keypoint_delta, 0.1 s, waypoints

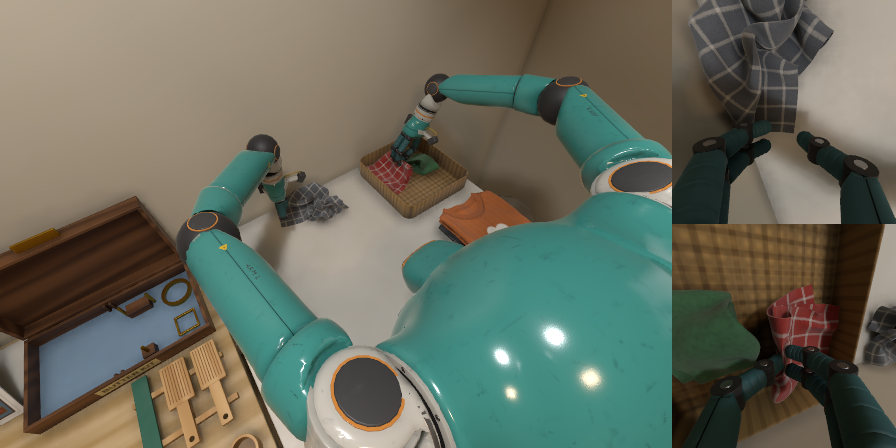R 153 687 778, -38 91 -15, -76 -40 -51, 0, tips 0 -7 146, 12 9 146, -12 8 147. L -204 684 586, -2 100 8, 26 9 -96, 27, tips 0 23 145, 12 -22 146, -12 -22 147. Base. Camera 1545, -6 79 61, 100 8 0

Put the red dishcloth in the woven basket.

R513522509492496494492494494t500518491i500487494m500486494 L500500500499499503501501495t500500500i500500500m500500500 B500500500
